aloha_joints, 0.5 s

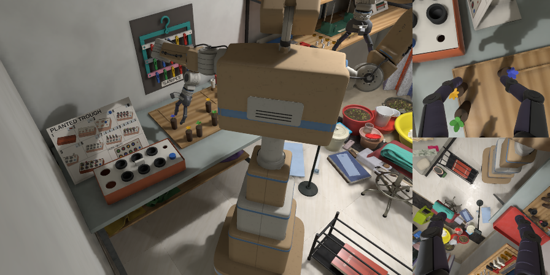R joints 153 33 -113 115 -83 52 75, 292 -251 528, 0 0 -100, 0 100 0, 126, tips 0 -74 146, 0 74 147. L joints 78 68 -118 107 -78 -19 -6, 178 526 134, -28 31 -91, 75 67 0, 72, tips 0 44 146, 0 -44 147. Torso joints 660. Base. Camera -996 -69 1127, 70 27 -66, 31 -95 -5
[1.365, 1.188, -2.061, 1.863, -1.368, -0.330, -0.104, 0.57, 0.000, 0.044, 0.146, 0.000, -0.044, 0.147, 2.672, 0.577, -1.969, 2.013, -1.449, 0.912, 1.303, 1.00, 0.000, -0.074, 0.146, 0.000, 0.074, 0.147, 0.660, 0.000, 0.000, 0.000]

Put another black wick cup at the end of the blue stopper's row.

[1.490, 0.783, -2.219, 1.766, -1.350, -0.296, -0.170, 0.57, 0.000, 0.044, 0.146, 0.000, -0.044, 0.147, 2.677, 0.576, -1.969, 2.010, -1.452, 0.917, 1.300, 1.00, 0.000, -0.074, 0.146, 0.000, 0.074, 0.147, 0.659, 0.000, 0.000, 0.000]
